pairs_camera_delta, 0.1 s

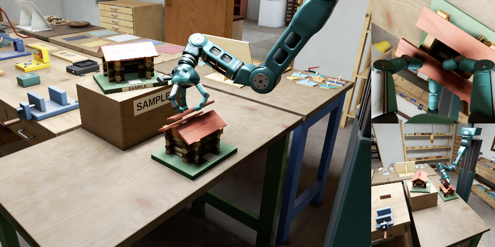R 9 -40 1160, 8 100 3, 74 -8 67, 44, tips 0 -31 140, 26 15 137, -26 15 137. Base. Camera 648, 1 -90 -44

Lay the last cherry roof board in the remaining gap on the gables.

position x=-3 y=-3 z=+10 rotation rx=-1.4 ry=-0.2 rz=-1.8 grip=-15 thumb thumb_x=+0 thumb_y=+0 thumb_z=+0 index index_x=-6 index_y=-3 index_z=-3 middle middle_x=+7 middle_y=-4 middle_z=-3
